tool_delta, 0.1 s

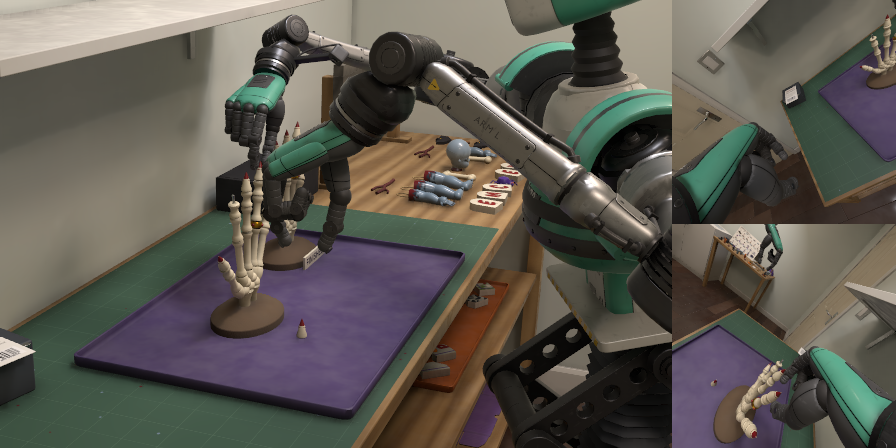R -106 390 1509, -5 98 -18, -33 -19 -92, 16, tips 15 25 125, 15 69 126, 6 44 74, -10 41 65, -22 40 59. L -24 340 999, 0 100 1, 96 0 -29, 16, tips 15 -25 125, 15 -68 125, 7 -44 74, -10 -41 66, -22 -39 60. Base. Camera 644, 1 31 95, 100 -3 0

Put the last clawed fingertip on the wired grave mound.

R523514501502499500500t500500500i500501499m500500500r500499500l501499501 L500500500500500500499t500500500i500501500m500500500r500500500l500499500 B500500500
